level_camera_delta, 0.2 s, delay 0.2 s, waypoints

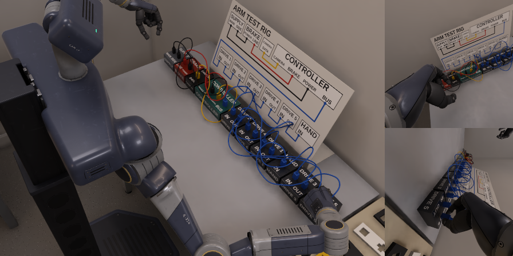R 405 1040 625, 62 65 44, -57 -1 82, 2, tips 17 34 124, 16 59 125, 7 45 62, -10 43 56, -22 42 51. L -135 804 1157, 19 94 -29, -84 0 -54, 15, tips 15 -26 124, 15 -68 125, 7 -43 74, -10 -40 66, -21 -39 59. Base. Camera 1117, 0 74 67, 100 0 0

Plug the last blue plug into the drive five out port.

R500505501500500500498t502528488i505473487m500500500r500500500l501499501 L500500500500500500499t500500500i500500500m500500500r500500499l501500499 B500500500
